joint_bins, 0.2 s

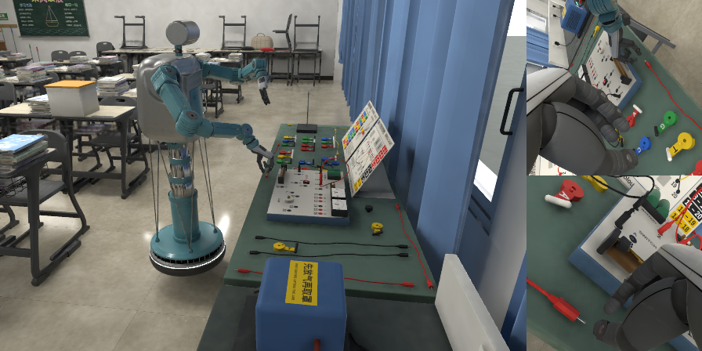R joints 50 46 -72 92 27 -54 62, 528 -261 49, -1 0 -100, 100 -5 -1, 1, tips 16 35 123, 16 60 124, 7 44 73. L joints 68 46 -53 110 82 -71 -37, 489 144 303, 34 3 -94, -8 100 0, 18, tips 15 -30 124, 24 -64 125, 7 -63 125. Torso joints 378. Base. Camera 743 -1997 759, -12 91 -39, 99 13 0

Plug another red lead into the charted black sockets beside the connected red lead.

125 125 128 122 125 133 129 25 128 122 130 127 132 129 128 128 129 128 128 128 128 128 128 128 49 128 128 128 128 128 128 128 128 128 128 128 128 128
